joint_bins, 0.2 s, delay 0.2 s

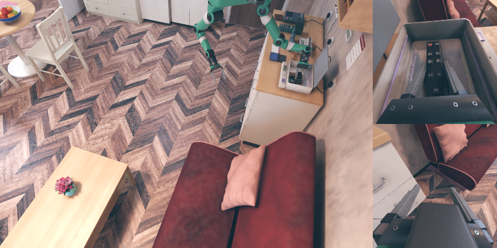R joints -12 -50 115 0 -12 12, 178 -161 840, 78 17 -60, 8 -98 -17, 80. L joints 53 34 56 -127 86 -88, 424 439 921, 67 -43 -60, -54 -84 0, 45. Torso joints 341. Base. Camera 1517 -879 2269, -55 17 -82, 28 96 1

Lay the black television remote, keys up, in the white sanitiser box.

128 128 128 129 128 127 255 128 129 125 129 127 126 205 128 128 128 128
